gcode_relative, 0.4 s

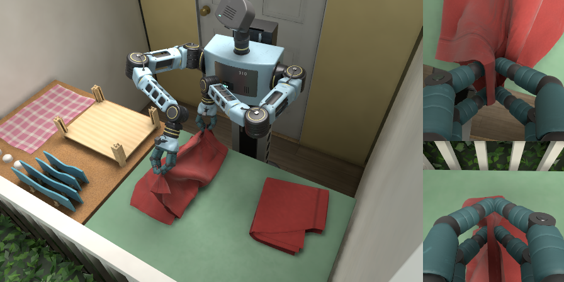R 616 -98 260, 73 -3 -68, -5 -100 -1, 0, tips 19 -4 131, 19 6 132, -19 6 133, -19 -8 133. L 255 -94 146, 27 -3 -96, 24 -97 10, 0, tips 19 7 128, 19 -7 129, -19 -6 129, -19 7 129. Base. Camera 1221 473 1282, -59 -33 -74, -43 90 -6

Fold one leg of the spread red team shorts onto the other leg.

T1 G91 G1 X-1.5 Y-25.5 Z-11.8 A-0.1 B1.0 C-0.4 S0.0
T2 G91 G1 X-1.4 Y-8.6 Z-6.2 A2.7 B-0.1 C-11.9 S0.0
